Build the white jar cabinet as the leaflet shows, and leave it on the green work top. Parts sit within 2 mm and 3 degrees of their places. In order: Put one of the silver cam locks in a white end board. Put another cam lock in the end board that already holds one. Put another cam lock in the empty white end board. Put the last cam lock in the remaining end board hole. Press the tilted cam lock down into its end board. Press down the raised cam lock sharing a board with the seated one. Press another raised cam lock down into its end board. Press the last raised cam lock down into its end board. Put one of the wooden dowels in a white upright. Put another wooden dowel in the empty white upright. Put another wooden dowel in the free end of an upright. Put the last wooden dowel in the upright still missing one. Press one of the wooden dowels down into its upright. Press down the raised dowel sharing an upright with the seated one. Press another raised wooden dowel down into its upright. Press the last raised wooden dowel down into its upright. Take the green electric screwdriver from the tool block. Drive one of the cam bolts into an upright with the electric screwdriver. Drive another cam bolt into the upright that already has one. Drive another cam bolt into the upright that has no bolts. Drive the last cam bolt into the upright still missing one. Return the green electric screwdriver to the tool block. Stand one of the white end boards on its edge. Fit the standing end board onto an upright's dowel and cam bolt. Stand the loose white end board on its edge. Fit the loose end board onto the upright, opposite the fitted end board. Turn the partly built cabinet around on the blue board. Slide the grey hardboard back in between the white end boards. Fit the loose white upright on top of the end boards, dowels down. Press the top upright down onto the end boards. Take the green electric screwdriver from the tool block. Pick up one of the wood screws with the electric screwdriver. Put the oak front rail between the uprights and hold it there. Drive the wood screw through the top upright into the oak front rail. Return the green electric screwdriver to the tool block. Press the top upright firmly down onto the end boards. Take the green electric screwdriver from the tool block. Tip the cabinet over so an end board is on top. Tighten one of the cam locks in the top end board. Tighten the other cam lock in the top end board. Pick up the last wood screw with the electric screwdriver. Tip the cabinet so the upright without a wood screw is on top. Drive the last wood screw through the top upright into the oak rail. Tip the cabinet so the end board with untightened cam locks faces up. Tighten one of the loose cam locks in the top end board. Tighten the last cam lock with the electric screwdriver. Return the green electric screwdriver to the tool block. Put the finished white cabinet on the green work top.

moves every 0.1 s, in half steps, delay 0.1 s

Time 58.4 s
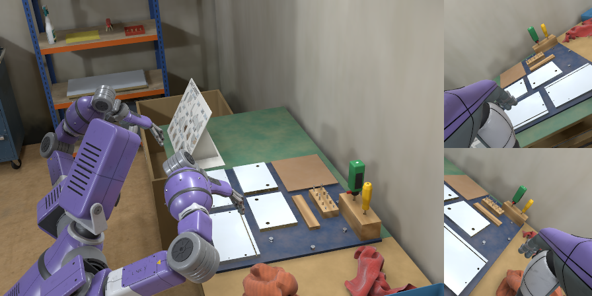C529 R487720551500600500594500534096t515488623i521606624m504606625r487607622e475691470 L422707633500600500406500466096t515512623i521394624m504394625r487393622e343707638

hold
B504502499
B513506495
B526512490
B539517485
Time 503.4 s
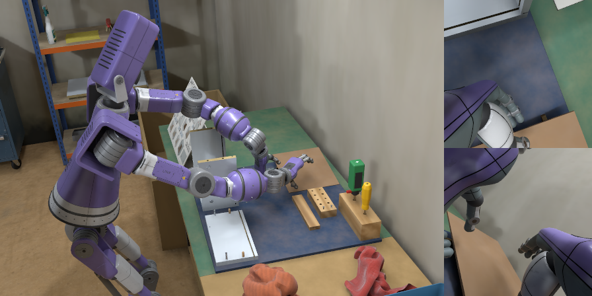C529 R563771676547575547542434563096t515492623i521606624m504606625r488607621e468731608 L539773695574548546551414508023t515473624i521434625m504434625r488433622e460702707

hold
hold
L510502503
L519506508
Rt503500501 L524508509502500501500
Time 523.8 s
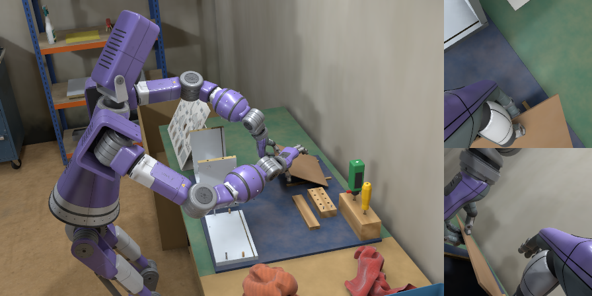C529 R555751662544578544541439568096t516485621i521606624m504606625r488607622e470728578 L543759703582552523554416499000t516454622i521443624m505443624r488444620e458689718

R477410437 L486430499496494527500
R481408438 L492436494488484521500
R482404436 L495444491481470510500
R480406437497500503500 L495454493477458502500
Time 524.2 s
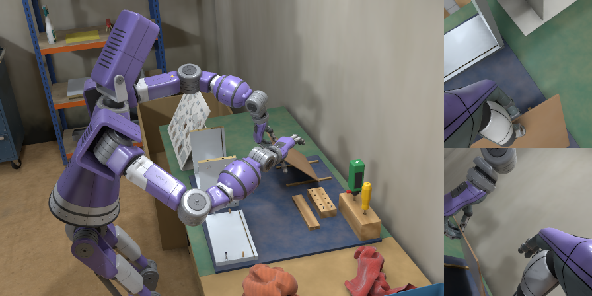C529 R550735650544578544542439567096t516487622i521606624m504606625r488607622e467723562 L540747702573564524565424506000t516454622i521443624m506443624r488444620e458681719

R476414431496504507500 L495458493477454497500
R475434420493508512500 L495460493478456495500
R472448407488512518500 L494458492477456497500e498478506
R472472407485516524500 L495458491477456497500e495478506
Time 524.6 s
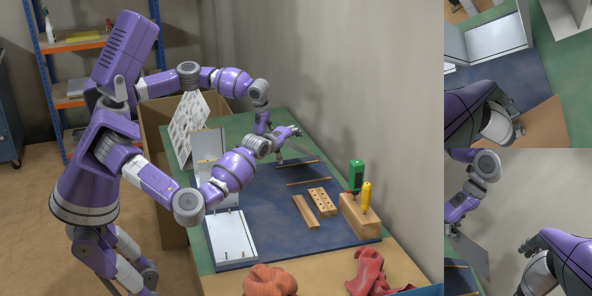C529 R545716633541583539548445568096t516487622i521606624m504606625r488607622e465714549 L538736701562570536556428541000t516454622i521443624m506443624r488444620e458678719

R473486410483520527500 L495458493477456497500e492480509
R474496412482520529500 L495458493477456497500i499526486r501504499
R474498412482520529500 L495458493477454497500
R474500412482520529500 L494452492477456497500
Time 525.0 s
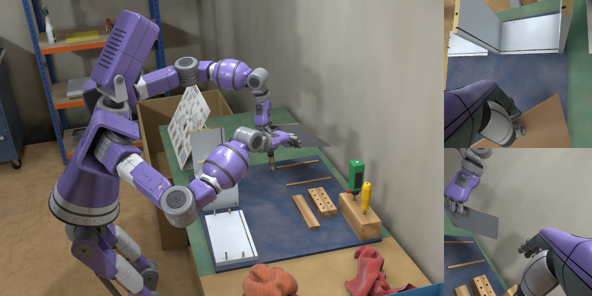C529 R539714615530592525564461566096t516487622i521606624m504606625r488607622e460705539 L537729700552574542540436565000t516454622i521443624m506443624r488444620e457674720

R474498409482520529500 L492444491475456495500
R474498412482520529500 L489430488477456494500
R475498414481518526500 L486420489478456495500e482460516
R479500428484516523500 L485412487477456497500e483456512
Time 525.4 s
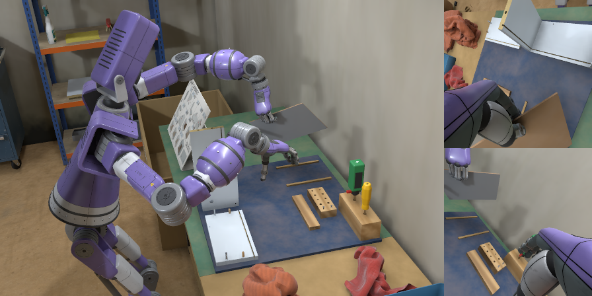C529 R533714596513599510579484559096t516487622i521606624m504606625r488607622e456699533 L534717698541580543514448584000t516454622i521443624m506443624r488444621e454670723

R485500446488512518500 L485408487477456497500e482456509
R491500470494506511500 L485408487477456497500e481456508
R498500490497502503500 L485406487477456497500t506461472r500505498
L483406486477456497500
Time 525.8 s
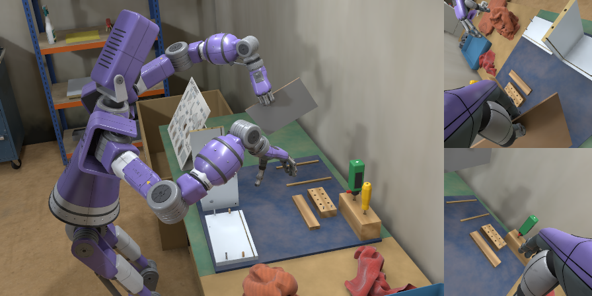C529 R529713584500600501585499553096t516487622i521606624m504606625r488607622e454695531 L531698695529587541484463591000t516454622i521443624m506443624r488444621e450660725

L483404486477456497500
R500500500 L483406486478456498500
L482408488478454498500
L477424484478456495500e472458506
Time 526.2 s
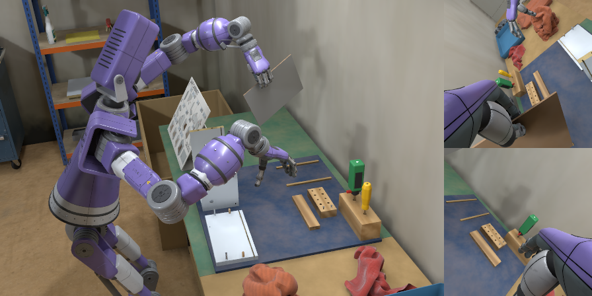C529 R529714584500600500585500553096t516487622i521606624m504606625r488607622e454695531 L527679692518593533455478586000t516454622i520443624m506444624r488445620e446652725

L472444480478456495500
L465468474477456497500
L459490471477456497500
L454504468477456497500
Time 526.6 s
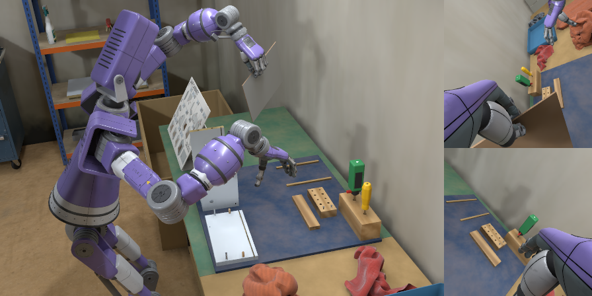C529 R529714584500600500585500553096t516487622i521606624m504606625r488607622e454695531 L519667687511597521426494567000t516454622i520443624m506444624r488445620e440645728

L451508465477456497500
L451510465477456497500e461482522
L451510465476454498500e462478515
Re498494499 L451510465476456498500e466480510
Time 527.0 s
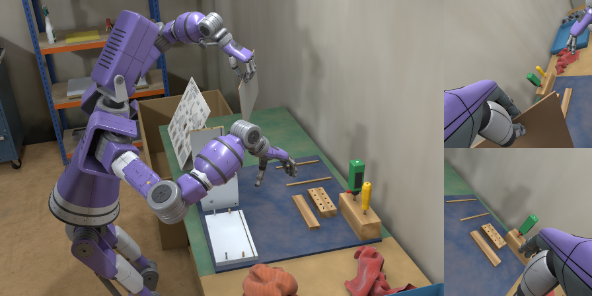C529 R529714584500600500585500553096t516487622i521606624m504606625r488607622e454695531 L509669679509599508409506540000t516454622i520443624m506444624r488446620e432643735

L451510465477456497500e477488509
L451512465478456498500e491500508
L454512468477456499500e503508505
L460512473480462499500t505462473r501504498e502502501
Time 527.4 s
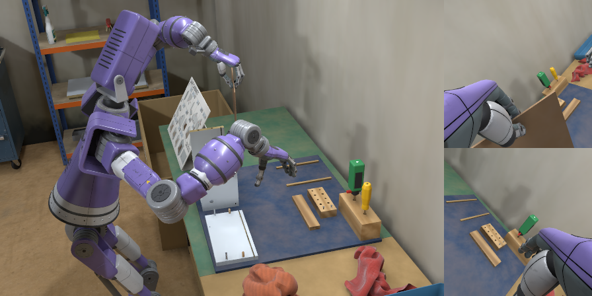C529 R529714584500600500585500553096t516487622i521606624m504606625r488607622e454695531 L499671671511599494401511508000t516454622i520443624m506444624r488446620e427640737

L468512476484470497500
L479520485490482500500
L491526492
L498522499499496502500
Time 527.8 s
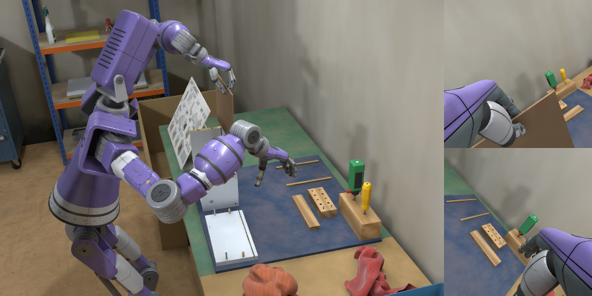C529 R529714584500600500585500553096t516487622i521606624m504606625r488607622e454695531 L493675667514598486401513488000t516454622i520442624m506444624r489446620e427640737

hold
hold
hold
hold
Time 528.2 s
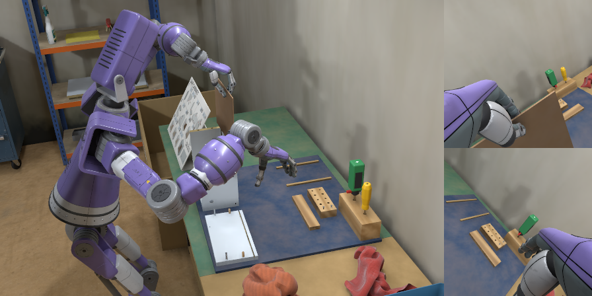C529 R529714584500600500585500553096t516487622i521606624m504606625r488607622e454695531 L493677667514598486402512487000t516454622i520442624m506444624r489446620e427641737

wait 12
Lt504462474i499527485r500503499
hold
hold
hold
